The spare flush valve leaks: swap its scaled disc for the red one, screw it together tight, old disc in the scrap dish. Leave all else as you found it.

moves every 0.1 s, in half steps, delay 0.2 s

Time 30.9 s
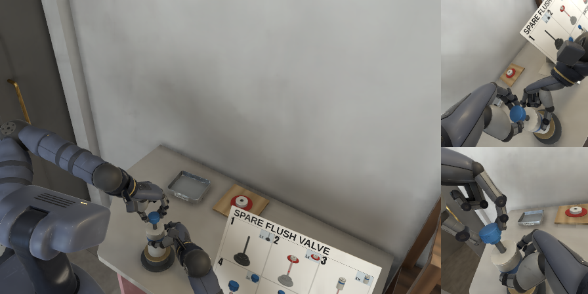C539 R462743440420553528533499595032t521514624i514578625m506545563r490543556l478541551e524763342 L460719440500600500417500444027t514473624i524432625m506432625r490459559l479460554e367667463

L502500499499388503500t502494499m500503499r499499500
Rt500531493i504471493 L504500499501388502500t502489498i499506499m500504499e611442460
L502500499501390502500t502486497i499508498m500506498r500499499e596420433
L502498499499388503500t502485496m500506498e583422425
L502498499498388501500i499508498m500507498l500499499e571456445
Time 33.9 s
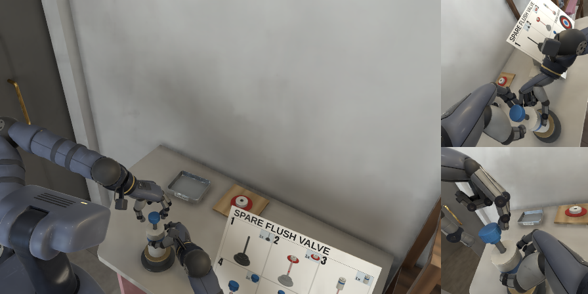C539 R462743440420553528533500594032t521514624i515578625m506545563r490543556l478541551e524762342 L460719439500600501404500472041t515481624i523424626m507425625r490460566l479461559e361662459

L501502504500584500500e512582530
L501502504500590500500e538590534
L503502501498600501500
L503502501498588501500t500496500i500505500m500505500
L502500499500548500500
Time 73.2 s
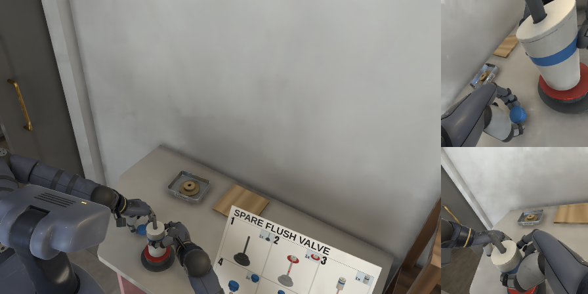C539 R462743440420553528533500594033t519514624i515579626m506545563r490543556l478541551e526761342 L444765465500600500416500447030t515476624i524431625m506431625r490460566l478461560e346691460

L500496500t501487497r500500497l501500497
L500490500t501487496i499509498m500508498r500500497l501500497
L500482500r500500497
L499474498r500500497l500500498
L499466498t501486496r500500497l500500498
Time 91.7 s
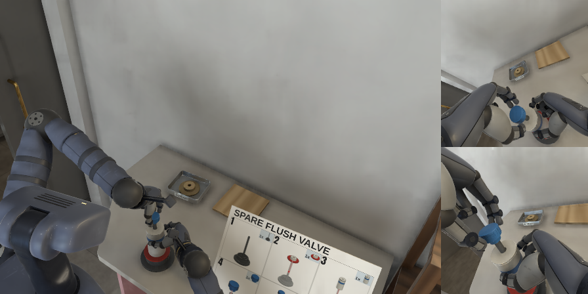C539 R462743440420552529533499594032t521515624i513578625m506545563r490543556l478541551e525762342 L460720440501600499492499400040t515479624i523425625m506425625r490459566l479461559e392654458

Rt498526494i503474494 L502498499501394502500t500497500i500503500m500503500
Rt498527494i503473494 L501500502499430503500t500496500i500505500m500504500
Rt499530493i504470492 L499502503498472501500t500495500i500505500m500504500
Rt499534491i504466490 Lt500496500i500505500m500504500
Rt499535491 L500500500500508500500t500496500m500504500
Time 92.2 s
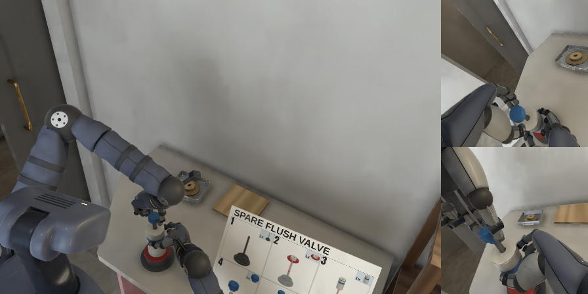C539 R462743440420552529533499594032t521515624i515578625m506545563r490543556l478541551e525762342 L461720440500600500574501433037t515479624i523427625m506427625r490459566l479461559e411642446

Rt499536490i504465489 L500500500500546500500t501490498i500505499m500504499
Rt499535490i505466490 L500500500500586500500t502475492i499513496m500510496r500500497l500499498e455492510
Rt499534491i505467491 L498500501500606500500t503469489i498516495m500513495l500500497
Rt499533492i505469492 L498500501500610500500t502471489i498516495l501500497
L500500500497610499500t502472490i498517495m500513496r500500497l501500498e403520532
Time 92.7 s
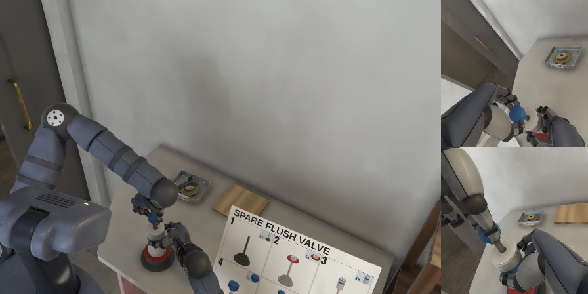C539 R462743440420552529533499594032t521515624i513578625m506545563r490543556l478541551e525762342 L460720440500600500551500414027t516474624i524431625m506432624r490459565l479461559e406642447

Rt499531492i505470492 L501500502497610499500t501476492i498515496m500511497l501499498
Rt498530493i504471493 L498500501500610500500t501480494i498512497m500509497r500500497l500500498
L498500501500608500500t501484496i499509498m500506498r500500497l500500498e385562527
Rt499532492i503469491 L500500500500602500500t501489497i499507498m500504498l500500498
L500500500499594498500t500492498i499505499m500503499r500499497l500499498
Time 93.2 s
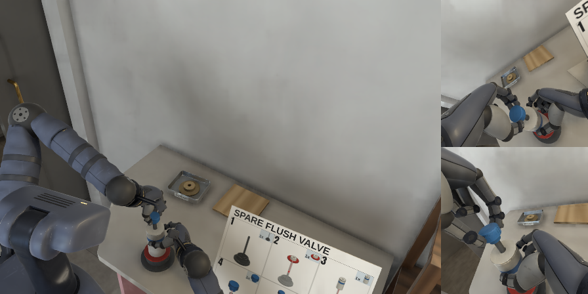C539 R462743440420552529533499594032t521515624i516578625m506545563r490543556l478541551e525762342 L460720440499600500451499413026t515473624i524432625m506432625r490460561l479460555e380650456

L498500501497588499500t500495499i499504499m500502500e432554505
L499500503498584501500i499505499r499499499l500499499
L501500502500582500500t501490498i499508499m500505499r499498499l500499499
L501500502499584498500t501488497i499509498m500506498e495570523
L501500502498586501500t501487497l500499499e517588532
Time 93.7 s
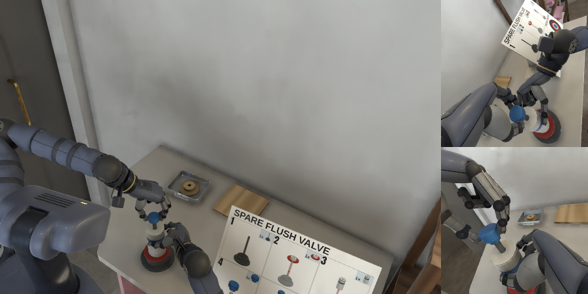C539 R462743440420552529533499594032t521514624i515578625m506545563r490543556l478541551e525762342 L460720440499600500402499482028t515474624i523431625m506431625r490459557l479460552e359665459

L499500503498590501500t500491498i500506499m500503499r500499499e540592533
L501500502500600500500t500494499i500505499m500502500
L500500500499594498500t500496499i500503499m500501499r500500501
L502500499500554500500t500499500i499501500m500501500r500500501
Lt500501500i499499500m500499500
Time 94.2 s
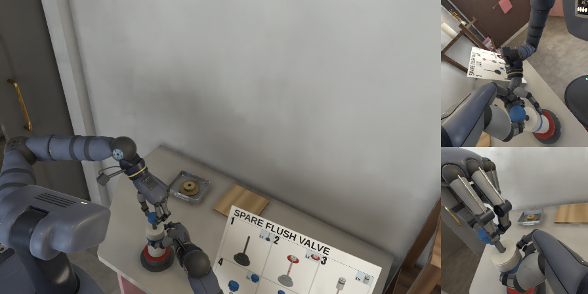C539 R462743440420552529533499594032t521514624i515578625m506545563r490543556l478541551e525762342 L460720440499600500421500561028t516474624i524431626m506432625r490457556l478458551e366685467

Lt500502500i500498500m500498500
L500500500500498500500t500503500i500497500m500496500
Lt500505500i500495500m500495500r500501500l500501501
Lt500507500i500493500m500493500r500500503l500500503
Lt499505500r500502506l501502505
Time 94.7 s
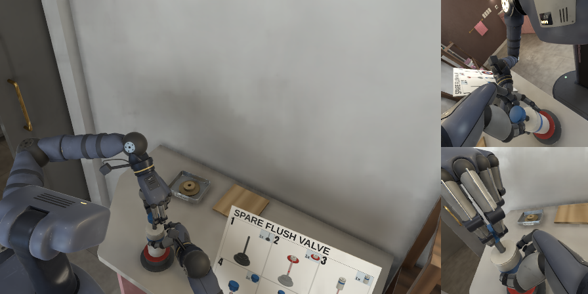C539 R462743440420552529533499594032t521514624i515578625m506545563r490543556l478541551e525762342 L460720440500600500438500578033t516477625i524429626m506430625r490457557l478458551e371686468

Lr500501504l500501503
Lr500500503l501502505
L501500502500488500500r500500502
L499502503500448500500l501501503
L498502501500412500500r500500502l500500502
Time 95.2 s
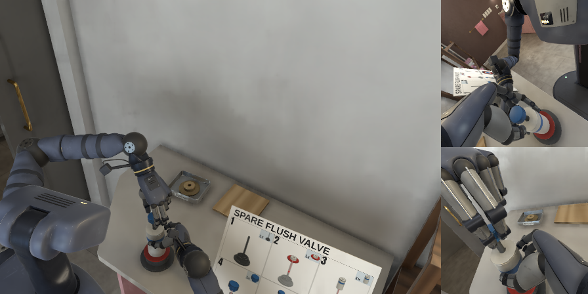C539 R462743440420552529533499594032t521514624i515578625m506545563r490543556l478541551e525762342 L460720440500600500437500578046t515483625i524423626m506423625r490459562l478460556e371686468

L497500499500404500500r500500502e444458478
L499498498500410500500r500501501
L501498497502412499500r500501501
L501500497500412500500
L502500499500410500500
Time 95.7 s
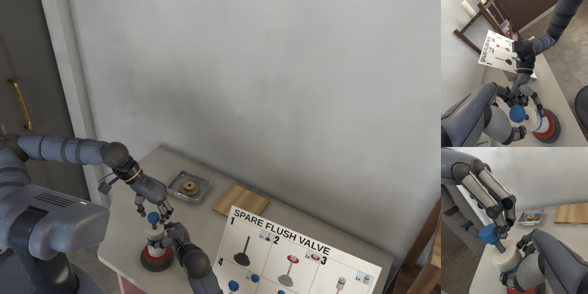C539 R462743440420552529533499594032t521514624i515578625m506545563r490543556l478541551e525762342 L460720440499600500402499519046t515484625i524422626m506423625r490459565l478461560e360679464

L502500499500408500500e547442497
L502500499500404500500
L502500499500398500500e594430492
L502502499501392502500t500498500i500502500m500502500
L503500501501388502500t500494499i500503499
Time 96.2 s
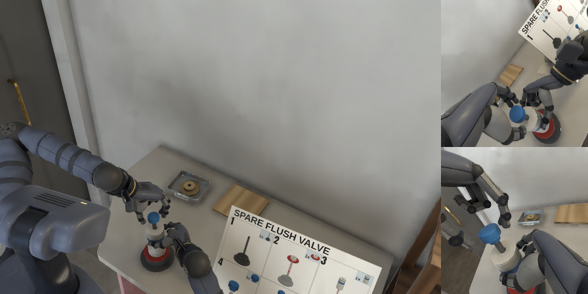C539 R462743440420552529533499594032t521514624i515578625m506545563r490543556l478541551e525762342 L460720440500600499421500438046t515484625i524422626m506423625r490459566l478461560e368667463

L504500499501388502500t500498500i500502500e619450472
L502500499501390504500e606428444
L500500500499390504500t500502500e590418427
L502500499501388502500e578422418
L503500501500392500500t500497500i500504500m500503500e566452437
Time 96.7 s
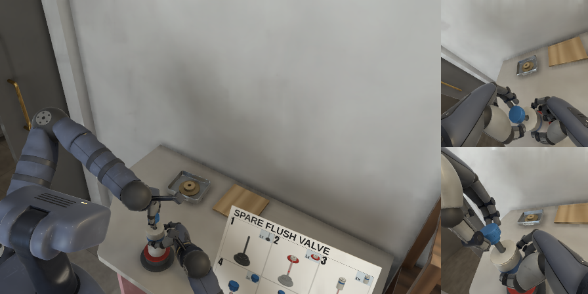C539 R462743440420552529533499594032t521514624i515577625m506545563r490543556l478541551e525762342 L460720440500600500512500401041t515481624i524425626m506425625r490459566l478461560e398650455

L503498501500430500500t500495500i500506500m500504500
L501500502498472501500i500506500m500505500
L498500501498496501500t500496500i500505500m500504500
L498500501500508500500t500498500m500501500
L500500500500546500500t501486497i499508498m500506498r500500499l501500498
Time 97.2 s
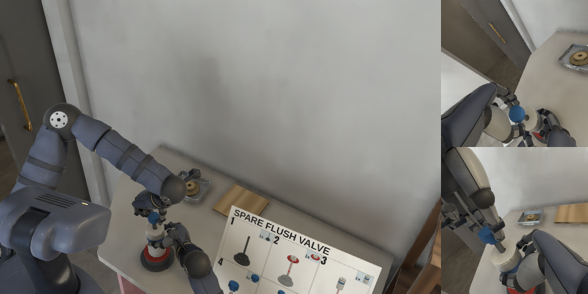C539 R462743440420552529533499594032t521514624i515578625m506545563r490543556l478541551e525762342 L461720440500600500576500436033t515478624i524430626m506429625r490459566l478461560e411639443

L500500500500586500500t502476492i498513496m500510496r500500497
L497500499500606500500t501483495i499510497m500508497l501500497e435498519
L497500499500610500500t501483495i499510497r500500497
L498500501500610500500t501481494i499511496m500508497r500500497l501500497e404518534
L498500501500610500500t501480494m500509497
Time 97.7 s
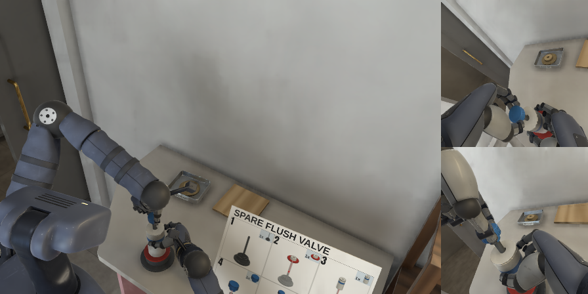C539 R462743440420552529533499594032t521514624i515578625m506545563r490543556l478541551e525762342 L460720440500600500532500405026t516473624i523432625m506431624r490459563l479461558e402639446

L498500501499610498500t501478494i498513497m500511497r500500497l500500498e380550537
L499500503497610499500t501478493l500500498
L499498503499604498500r500499497l500500498
L499500503499594498500t501481494i499511497m499509497l500499498e413564516
Rt498532492i504469492 L499500503499588498500t500485496i499509498m499507498r500499498
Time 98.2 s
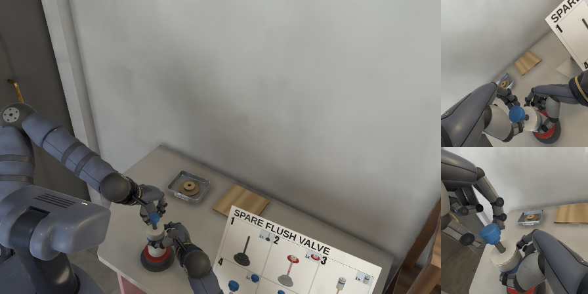C539 R462743440420552529533499594032t521514624i515578625m506545563r490543556l478541551e525762342 L460720440499600500435499424026t516473624i524433625m507432625r490460559l479461554e374650455

L501500502499582498500t500488497i499508498m500505498l500499499
L501500502497580499500t499491498i499506499m500504499r499499499l500499499
L501500504498580501500t499492498m500503499r499499499e493566523
L501500504498582501500t499493499i500505499l500499499e512584532
L501500504498586501500t499495499i500504499m500502500r500499500e530590534
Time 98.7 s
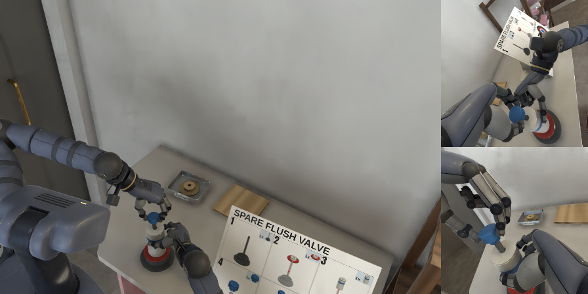C539 R462743440420552529533499594032t521514624i515578625m506545563r490543556l478541551e525762342 L460720440500600500400500497027t515474624i524433626m506432625r490458557l479460552e358665459

L501500504498596501500l500500501
Rt498533491i504468491 L501502502497598499500t499496499i499503499m500501499r500500501
L503500501497566499500t500499500i500501500m500501500r500501500l500500501
L503500501500528500500t500501500i500499500m500499500l500500499
Rt498535491i502466490 L500500500501506502500t500502500i500498500m500498500r500500499
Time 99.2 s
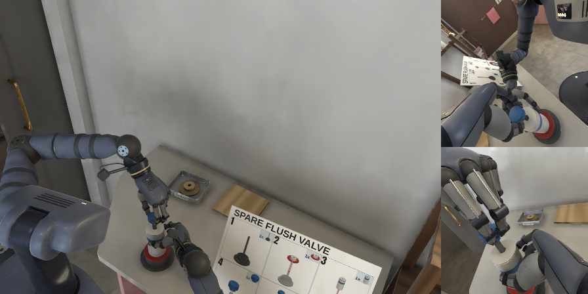C539 R462743440420552529534500594032t521515624i516578625m506545563r490543556l478541551e525762342 L460720440500600500431500572028t515475624i524432626m506431625r490457557l478459552e368684467

Rt498536490i502465489 L500500500501490502500t499503500i500497500m500496500
L501502502500450500500t499504500i500496500m500495500
Rt499535491i505466491 L500502500500412500500t499507500i500491500m500493500r500501504l500500503
Rt499532492i505469492 L497498499500402500500t500505500i500493500m500495500l501501503e440462477
Rt498530493i504471493 L499498498500408500500r500501507l501502506
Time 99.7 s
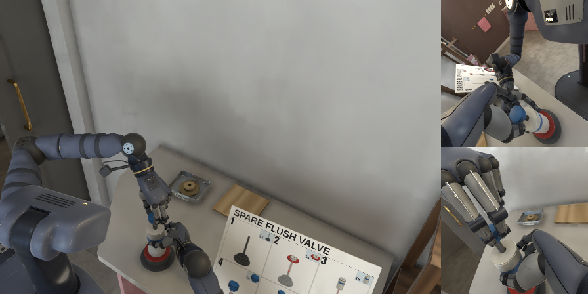C539 R462743440420552529533500594032t521515624i514578625m506545563r490543556l478541551e525762342 L460721441499600500428500569035t515479625i524429626m506428625r490458556l478459551e368684467

Rt498529493 L501500497500412500500t500501500r500501505l501501503
L502500499500414500500r500501504l500500503e498456488
Rt498530493 L500500500500414500500i500501500r500500502l500500502
Rt498531493i503469492 L499500498502412499500r500500502l501501502
L501500497502408499500l501500502e564472511
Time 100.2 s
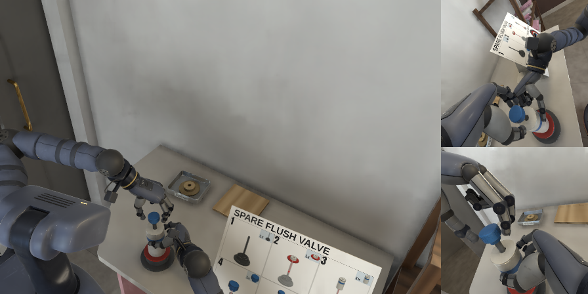C539 R462743440420552529533500594032t521515624i515578625m506545563r490543556l478541551e525762342 L460721440499600500400499490046t515484625i524422626m506423625r490460564l478460557e359673462

L502500499500404500500
L504500499498396501500l500500501
L504500499501390502500t500497500i499503500m500501500e622442488
L502500499501388504500t500491499i499506499m500504499r500500499l500500499
L502500499501390504500t500496499i500503499m500502499r500499500l501500500e609430454
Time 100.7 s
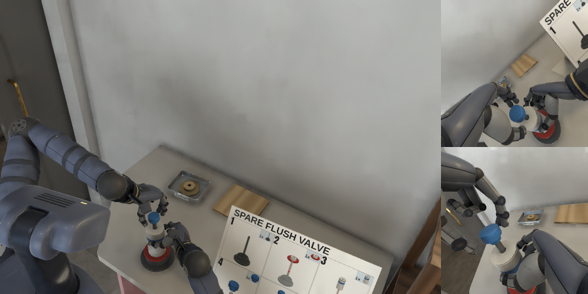C539 R462743440420552529533499594032t520514624i514578625m506545563r490543556l478541551e525762342 L460720440501600499445500417046t515484625i524423626m506423625r490460566l479461559e378663463

L502502499499390503500t500501500i500499500m500501500r500500501l500500501e593402425
R500510500 L501500497501388502500r500500501l500500501e582406415
R500518500t499531493i504471493 L502498499501388502500e571452439
R500524500 L503498501500416500500t500496500i500506500m500507500
R499528503t498531492i504469492 L501500504500462500500t500495500m500510500
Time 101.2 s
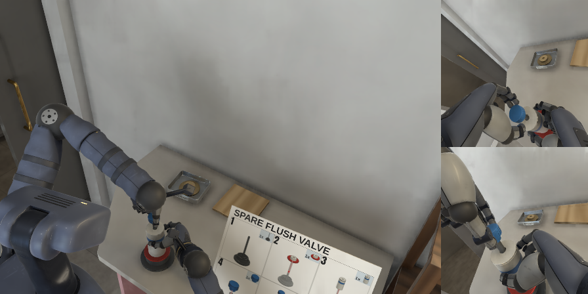C539 R462743440420552529533499594032t520514625i514578625m506545563r490543556l478541551e525762342 L460721440500600500545500410041t515481624i524425626m506425625r490460566l479461560e405643448

R499528503t496534491i503466490 Lt500495500i500506500m500505500
Rt495537489i503464488 L498502501498502501500t500495500i500501500m500499500
Rt495540487i503461486 Lt500496500
Rt495541487i503460486 Lt500496500
Lt500495499i499506499m500504499r500500499
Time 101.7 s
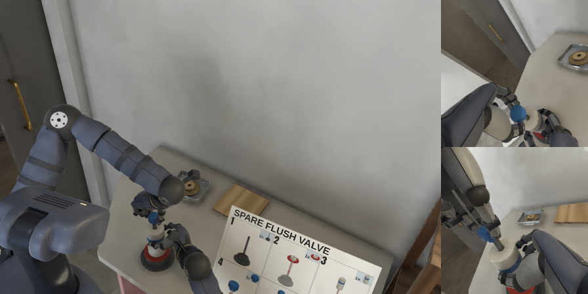C539 R462744440419551529533498594032t525515624i517578625m506545563r490543556l478541551e525763341 L460720440500600500575500433031t515476624i524430626m506430625r490460566l479461560e410641445

R496514501t497545484i496457482 Lt501484495i499512497m500510497r500500497l500500497
Rt500547483i494456482 Lt502481494i499514497m500511497l501500497
Rt502546484 Lt502479493i498514497m500511497r500500497
Rt503542486i500457484 L501500502500502500500t503473490i498516495m499512495r500500497l501499497
Rt504539487i502460486 L501500502500512500500t503472489i497517495m499513495r500500497
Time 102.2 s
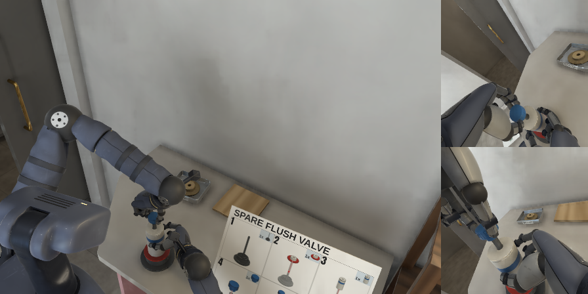C539 R462746440419552529533499594031t520516624i520578626m506545563r490543556l478541551e524763341 L460721440500600500574500433026t515472624i524431626m506432625r490460564l479461558e410642445

Rt503535490i501464489 L501502502500530500500t503473490i498516495m499512495r500500497
Rt502532491i502467491 L498502501500562500500t502474490m500511496r500500497l500500498
Rt498527494i504473494 L496502501500590500500t502475491i498515496m500510496l500500498
Rt497523496i503477496 L496502501500602500500t502477492i498514496r500499497l500500498e430502523
Rt497521496i503479496 L499502503498602501500t502475491i498515495l500499498
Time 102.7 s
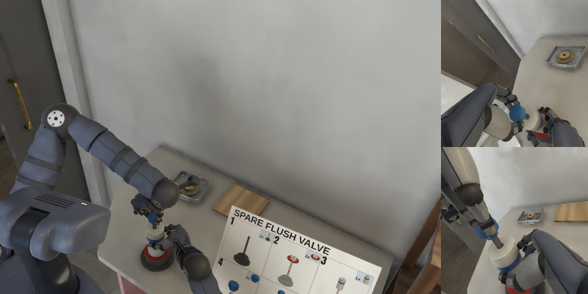C539 R462746440420552529533499594031t524515624i514578625m506545563r490543556l478541551e524763340 L460721440500600500555500417025t515472624i524431626m505432625r490460560l479460554e407641446

L499502503498602501500t502473490i497516495m500511496
Rt497525495i503476495 L499502503499602498500t503471489i497517495m500512496r499499499e392538531
Rt498535491i504466491 L498502501499602498500l500499499
Rt499543486i506460486 L500502500500600500500r499499499
Rt499545484i506458484 L501502502500588500500t503472489r500499499e410556515
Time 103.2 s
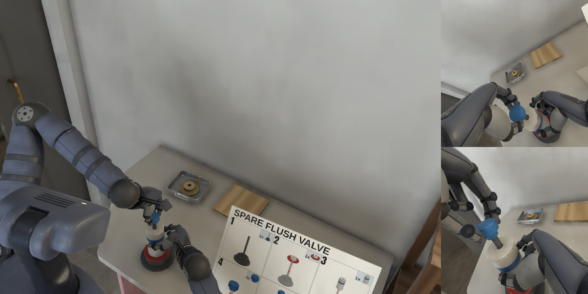C539 R462746440420552529533499594032t523514624i515578625m506545563r490543556l478541551e524763340 L460721440500600500463500407025t515472624i524432625m506432625r490459557l479459552e383647454

Rt499544485i507459485 L501502502497574499500
Rt499542487i507461487 L501502502498570501500t503474490i498516495r500499499
Rt498538488i505463488 L501502502498570501500t503478492i498514496m500510496
Rt497535490i504466490 L501502502498570501500t502481494i499512497m501508497
Rt497531493i504471493 L500502500500570500500t500481494
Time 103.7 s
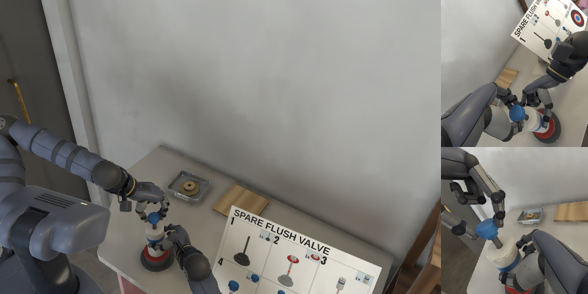C539 R462746440420552529533499594031t523515624i516577625m506545563r490543556l478541551e524763340 L460721440499600500407500462025t515472624i524431626m505432625r490458556l478458551e361661458

Rt495529493i499473493 L500502500499570498500t499476492i499515496m501509497e497530509
Rt495529494 L500502500499570498500t499472489i498517495m500511496
Rt495528494i501475494 L500502500500570500500t499469488i498518495m500512496
Rt496529494i502473494 L500502500500564500500t500469487i497518494m500513495
Rt497533492i503471492 L503500501500540500500t500468487
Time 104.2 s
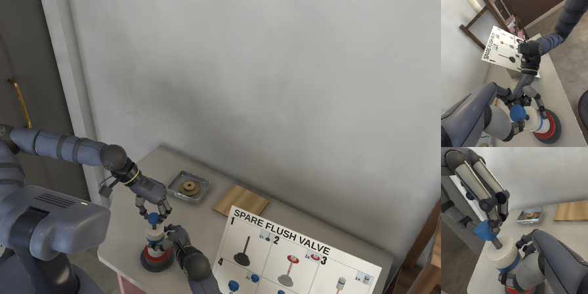C539 R462746440420552529533499594032t523514624i516577625m506545563r490543556l478541551e524763340 L460721440500600500403500526025t517472624i524431626m506433624r490457556l478458551e358671461

Rt497536491i503468491 Lt500469487
Rt497537490i503467490
Rt497539489i504465489 Lt500471489i498517495m500512496
Rt497538490i505466490 L500502500500504500500t499473490i498516495m500511496
Rt498536490i505467490 L500502500500522500500t499474491i498515496m500510496
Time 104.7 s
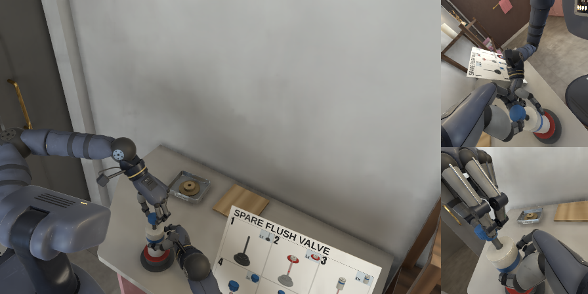C539 R462746440420552529533499594032t522514624i514577625m506545563r490543556l478541551e524763340 L460721440500600500415500553025t516472624i524432625m506433625r490457556l478458551e362675464

L500502500498538501500t499475491i498514496
Rt497536491i504468491 L500502500499546503500t498476492m500509497e531508511
L501500502500544500500t498477492i499514496
L500502500500526500500t497476491
hold
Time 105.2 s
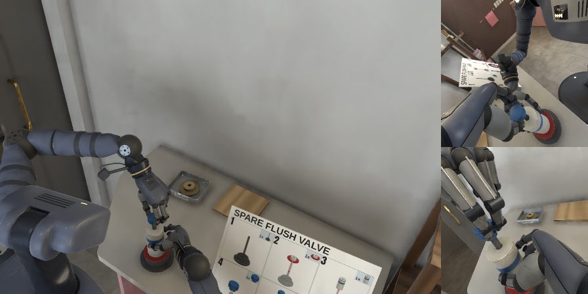C539 R462746440420552529533500594032t523514624i517577625m506545563r490543556l478541551e524763340 L460721440500600500430500571025t517473624i523431625m506433625r490457556l478458551e367677465

L500500500500502500500t499474491i498514496m500510496
Rt497537490i502467490 Lt500471489i497516495m500511495
Lt500470488i497517495m500512495
Lt500478493i498512497m500509497
R501506502 L500498500500502500500t500494498i500504499m500503499
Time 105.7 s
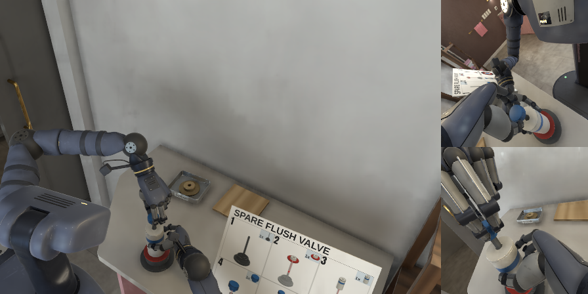C539 R462746440420552529533500594032t523514625i518577625m506545563r490543556l478541551e524763340 L460721440500600500439500579025t515472624i524432625m506433625r490457556l478458551e369678466

R501504502 L499498498500504500500t500501500i501499500m500499500
L500498500500502500500t500502500i501498500m500498500
L500498500501488502500t499500500i500499500m500499500
L500498500501450502500t500501500i500498500m500498500
L500500500500416500500t500507500i500494500m500494500r500501502l500501501e442470477
L497500499501408497500t501508500i500495500r500501504l500502504e444454470
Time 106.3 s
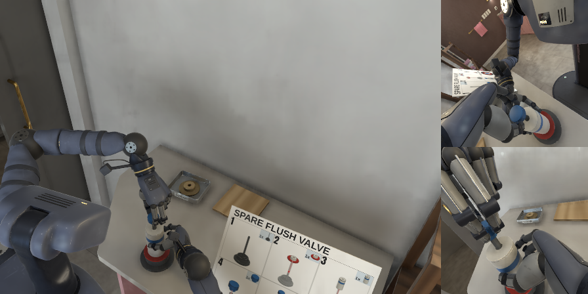C539 R462746440420552528533500594032t523514625i518577625m506545563r490543556l478541551e524763340 L460721440500600500437500577030t515476624i525430625m506431625r490457556l478458551e369677466

L497498499502414499500t500506500r500502507l501503504
R500510500 L500498500500420500500t500502500i499499500m501499500l501501505e479448475
R500518500 L502500499499422498500r500500503
R500526500 L502500499499424498500t500496500i499503500m500502500r500500504l500500504
R500526500 L500500500500446500500t500489500i500511500m500510500
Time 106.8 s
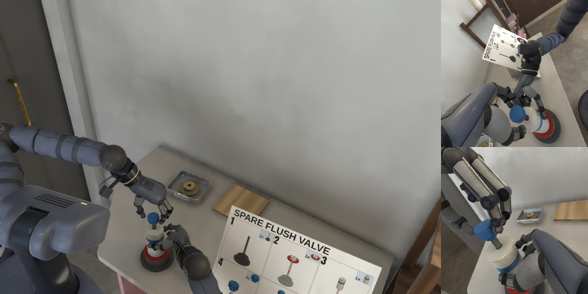C539 R462746440420552528533500594032t523514624i518577625m506545563r490543556l478541551e524763340 L460720440499600500401499510043t515483624i524425626m506425625r490460562l479461555e358666459

L501500502500476500500t500492499i500504499m500503499
Rt494537489i501464488 Lt500500501i500502499m500501500
L499502504500504500500t500497499i500503499m500502499
Rt494539489i500463488 L501502504500514500500t502480495i499513498m500511498r500500498l501500499e496504499
Rt494543486i499460485 L501504502500526500500t504464486i498520495m499518494r500500497l501500497
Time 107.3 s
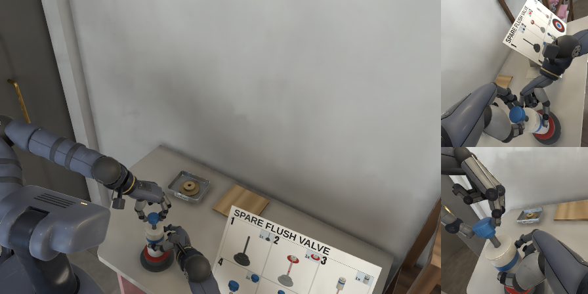C539 R462747440419551529533499594032t526514624i520577625m506545563r490543556l478541551e524763339 L460720440500600500404500471031t515476624i524431625m506429624r490460566l478461559e360659457

Rt494545485i498458483 L499504503498538501500t504465486i497519494m499517494
Rt495544485i500458484 L499504503498550501500t503462483i497520493m499517493r500500497
Rt495541488i504461487 L501502502500556500500t501461482i497522492m500518492r500500497l501500498
Rt494537490i502464489 L501502502500558500500t498462483i498522492m501516493l501499498
Rt493535491i505468491 L501504502499558503500t496465485i498521493m501514494r500500497l500499498
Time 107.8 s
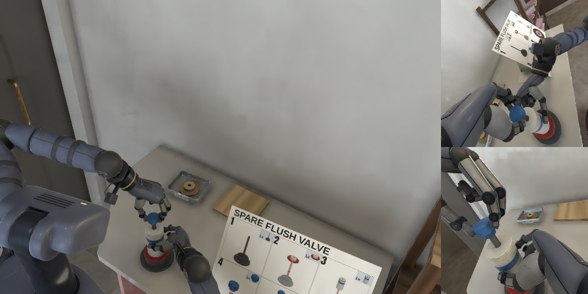C539 R462747440419551529533499594032t525514624i518577625m506545563r490543556l478541551e524763339 L460721440500600500400500499024t520473624i523433625m505434624r490460563l479461556e358664458

Rt493530494i505473494 L501502502499558503500t493468487i498518494m501512495l500500498e522524516
Rt492524496i503478496 L500502500500558500500t489473489i499516495m500509496r500499497l500500498
Rt491522496i502480496 L501502502500560500500t486478492i499514496m501506498l500499498
Rt491524496i502478496 L501502504500560500500t484482494i499512497m501506498r500499498
Rt493531493i503472493 L503502503500558500500t485484494i498510497r500499498l500499499e540512514
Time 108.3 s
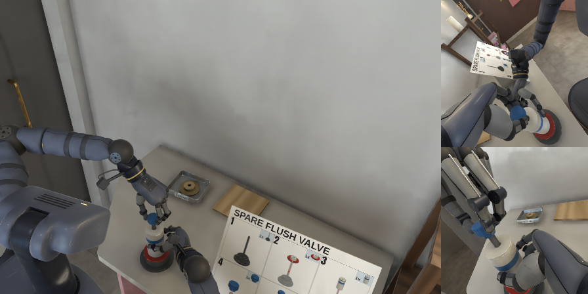C539 R462748439420552529534499594032t526514624i515577625m506545563r490543556l478541551e524763339 L460721440500600500413500549022t526471623i523433625m505435624r490460559l479460553e362672463

Rt495541488i505461487 L503502503500538500500i499509497l500499499
Rt496545484i506457483 L503502503501516502500i499508498r499499499
Rt496545484i506456483 L503502501t489476491i499510497m501511496r499499499
Rt496543485i507458484 L503502501500502500500t491468487i498514495m501515494
Rt496539488i507461487 L503502501500504500500t491467486i498515495m501516493
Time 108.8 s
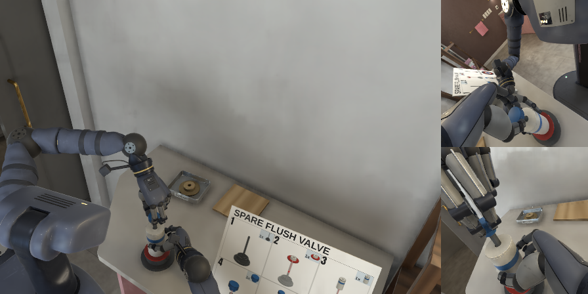C539 R462748440420552530534498594031t525515624i514577625m506545563r490543556l478541551e524763339 L460721440500600500438500578024t519473624i524436625m505433625r490458556l478458551e369675465

Rt495534490i505464489 L503502501500520500500r500499500
Rt495530492i506468492 L503502501500542500500t490468486i497513495m501515493
Rt494526494i505473494 L503502503500536500500t490470488i497512496m501514494
R498518501t494523496i504476496 Lt490473489i498509496m501512495
Rt494524495i502474494 L503502501500506500500t490476491i499508497m500511496
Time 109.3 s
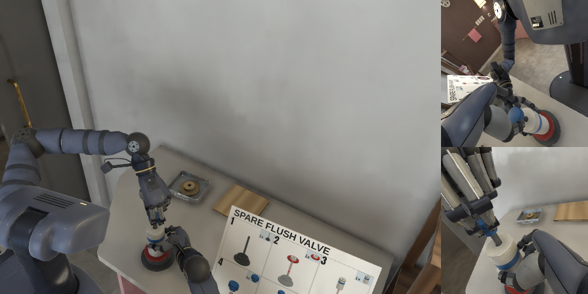C539 R462748440420552530534498594031t525515624i514578625m506545563r490543556l478541551e524763339 L460721440500600500450500587023t518473624i524437624m506433624r490457556l478458551e372677466

Rt494529494i502468492 Lt490478492i499507498m500510497
Rt495534491i503463489 Lt490479492
Rt497542486i506456484 Lt494482494i499506498m500509497
R496516499 L502500499t496492498i500503499m500504499
R496514499t497536490i506463489 Lt500501500i500500499m500500499
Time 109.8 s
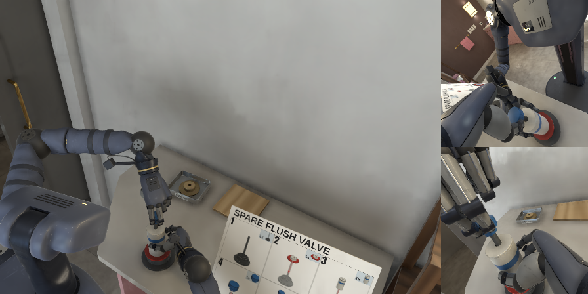C539 R463748440420552530534498594031t524515624i513578625m506545563r490543556l478541551e524763339 L460721440500600500456500590024t516473624i524436625m506432625r490457556l478458551e374677467

R496508499t498515498i502483498 L503498501501500502500t500502500i500498500m500498500
R496504499t500499500i499500500 Lt499500500
R496504499t500498500i500502500 L501492502t499501500i500498500m500498500
Rt501497500i500503500 L500482500t499503500i500496500m500496500
R499502498t500496500i500503500 L499464498t499513500i500485501m501488501r500502503l501502502e501480496
R504498499t497490500i501509500m500499504r500499504l501499503 L497446497t499505500i499492501m501493501r500503504l501503503e500472494
